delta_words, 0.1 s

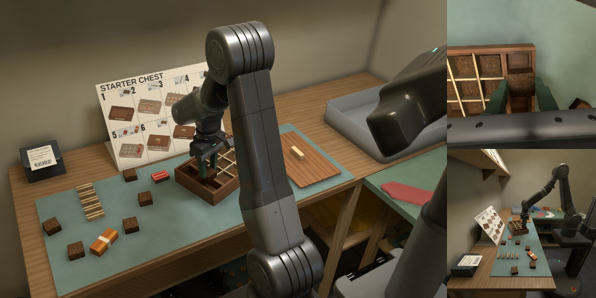R -30 786 935, 0 100 0, -62 0 -78, 39. Base. Camera 1741, 1 60 80, 100 -2 0

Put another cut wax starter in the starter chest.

R right 39 down 4 away 39 cw 1 close 10
